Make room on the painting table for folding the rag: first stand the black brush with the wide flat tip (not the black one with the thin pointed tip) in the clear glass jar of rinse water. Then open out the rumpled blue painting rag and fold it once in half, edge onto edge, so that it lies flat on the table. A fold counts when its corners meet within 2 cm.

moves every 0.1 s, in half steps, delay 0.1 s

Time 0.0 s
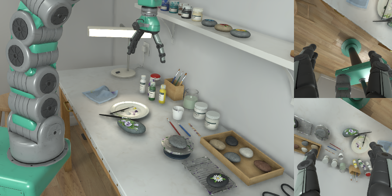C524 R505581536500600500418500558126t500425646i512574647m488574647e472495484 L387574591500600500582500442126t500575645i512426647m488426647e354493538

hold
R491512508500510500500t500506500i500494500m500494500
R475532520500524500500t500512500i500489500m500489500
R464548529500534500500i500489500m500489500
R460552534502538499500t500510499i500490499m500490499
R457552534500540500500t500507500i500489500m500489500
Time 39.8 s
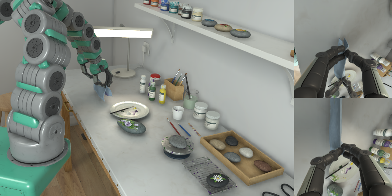C524 R458645612530591528575460553000t500491644i512504646m488506645e409543552 L437645638530594515577467555000t500511645i512497647m488499645e384549583

hold
hold
hold
hold
hold
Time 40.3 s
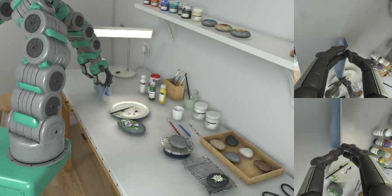C524 R458645612530591528575460553000t500491644i512504646m488506645e409543552 L437645638530594515577467555000t500511645i512497647m488499645e384549583

R482516486 L481516488501500502500
R464532473 L464532476
R453542466497500499500 L452542468
R453546463 L453544466500498500500
R454546467 L454544467
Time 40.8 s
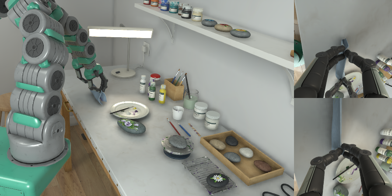C524 R450653606530591527575460553000t500491644i512504646m488506645e401546550 L429653633530594515577467555000t500511645i512497647m488499645e380548580

R456546466 L454546467
R457540465 L457540468
R460532470 L460532473
R468524475 L467522478
R476516480 L475514483
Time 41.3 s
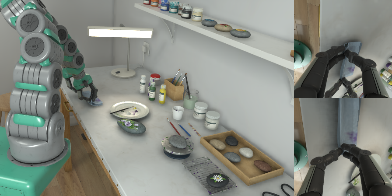C524 R440662599530591527575460553000t500491644i512504646m488506645e394549549 L419662625530594515577467555000t500511645i512497647m488499645e375549580

R486506490 L486506492
R493500497 L493502497
hold
hold
hold
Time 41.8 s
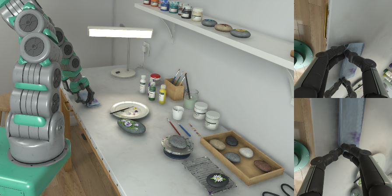C524 R437663597530592527575460553000t500491644i512504646m488506645e391550548 L416663623530594515577467555000t500511645i512497647m488499645e372549579

R500500500 L500500500
hold
hold
hold
Li500523487
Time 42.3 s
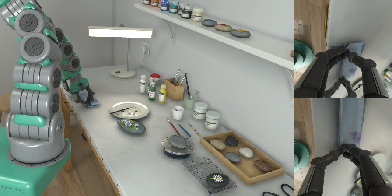C524 R437664597530592527575460553000t500491644i512504646m488506645e391550548 L416663623529594515577467555000t500511645i512497647m488499645e372549579

R502496503t500520489i500484491m500486493 Lt500478488i500518490m500513492
Rt500506496i500499497m500498498 L500500504t500492495i500502496m500498498
R502496503t500492501i500513500m500511501 Lt500506500i500487499m500485501
Rt500488501i500516500m500514501 Lt500510501i500483500m500482502
Rt500486502i500517501m500515502 Lt500513502i500482501m500482502
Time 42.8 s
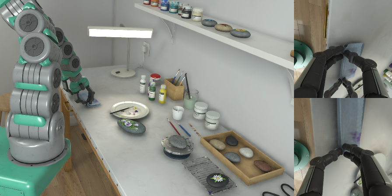C524 R437664597530592527575460553010t500486644i512512646m488513646e391550548 L416663624529594516577467555009t500514644i512489646m488488646e372549579

Rt500491501i500509501m500508501 Lt500508502i500490501m500490501
Rt500497500i500503500m500502500 Lt500503500i500497500m500497500
hold
Rt500501500i500499500 L500498500t500499500i500501500
R501498502
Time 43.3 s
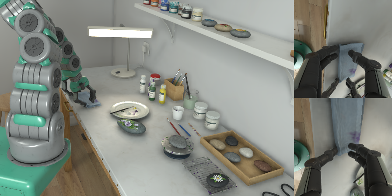C524 R437663597530592527575460553026t500478645i512521646m488520647e391550548 L416663624529594515577467555025t500522645i512479646m488479647e372549579

hold
R500498500
R495492496 L496494498
R489484493 L490486492
R486476490 L485474491
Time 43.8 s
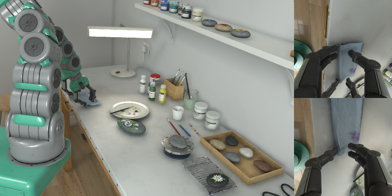C524 R437662597530592527575460553025t500479645i512520646m488520646e391549547 L416662623530594516577467555025t500521646i512480647m488479647e372548579

R486468485 L480466491
R487454480 L478452495
R490438473 L475436501
R495426470500500500500 L473424505
R497422469 L470422505
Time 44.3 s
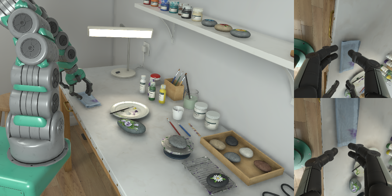C524 R434650592529591528575460553025t500479645i512520646m488520646e387542539 L410650622530594516576467555025t500521646i512480647m488479647e367539575

R496432472 L474430504
R498444478 L480442505
R499466487 L485464502
R500484493 L493486500
hold
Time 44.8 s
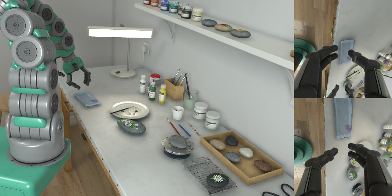C524 R433636586530591528575460553025t500479645i512520646m488520646e384532527 L404635623530594516576467555025t500521646i512480647m488479647e360528570

hold
hold
R500500500
hold
hold
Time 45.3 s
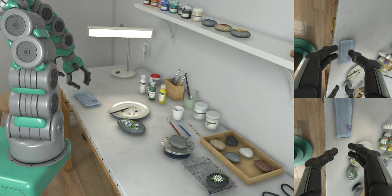C524 R433636586530591527575460553025t500479645i512520646m488520646e384532527 L404636623529594515577467555025t500521646i512480647m488479647e360528570

hold
hold
hold
hold
hold
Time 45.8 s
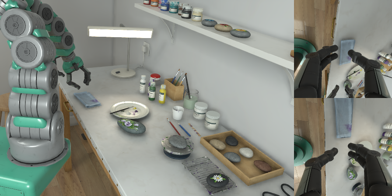C524 R433636586530591527575460553025t500479645i512520646m488520646e384532527 L405636623529594515577467555025t500521646i512480647m488479647e360528570

hold
hold
hold
hold
hold
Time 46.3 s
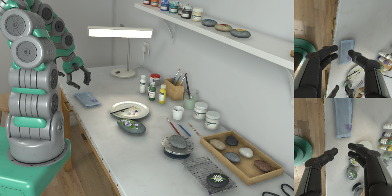C524 R433636586530591527575460553025t500479645i512520646m488520646e384532527 L405636623529594515577467555025t500521646i512480647m488479647e360528570

done
